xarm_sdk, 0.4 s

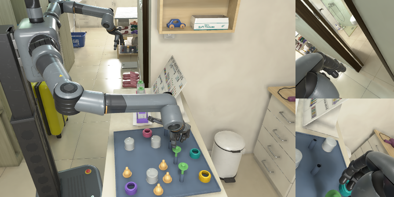R 539 -530 975, 0 0 -100, 79 61 0, 32, tips 17 23 123, 26 71 124, 6 71 125, -13 40 67. L 518 424 1118, 0 0 -100, -64 -77 0, 96, tips 17 13 122, 29 -106 123, 6 -107 125, -18 -107 121. Camera 168 -1184 1627, 29 81 -51, 94 -34 0
right.set_servo_cartesian([538.6, -529.9, 975.4, 179.9, -0.1, 127.4])
right.set_gripper_position(280)
right.move_thumb(17.0, 22.6, 123.3)
right.move_index(25.7, 70.8, 124.5)
right.move_middle(5.6, 70.7, 124.8)
right.move_ring(-13.1, 40.1, 66.7)
left.set_servo_cartesian([517.9, 424.1, 1118.5, -179.9, -0.2, -40.0])
left.set_gripper_position(850)
left.move_thumb(16.9, 12.6, 122.0)
left.move_index(29.1, -106.0, 123.5)
left.move_middle(5.6, -106.9, 124.6)
left.move_ring(-18.0, -107.0, 121.0)

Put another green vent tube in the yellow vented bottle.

right.set_servo_cartesian([536.7, -529.9, 958.5, 180.0, 0.0, 127.4])
right.set_gripper_position(202)
right.move_thumb(17.0, 26.6, 123.3)
right.move_index(25.7, 66.8, 124.5)
right.move_middle(5.6, 65.7, 124.8)
right.move_ring(-13.2, 40.1, 66.5)
left.set_servo_cartesian([518.1, 424.0, 1118.4, -179.9, -0.2, -40.0])
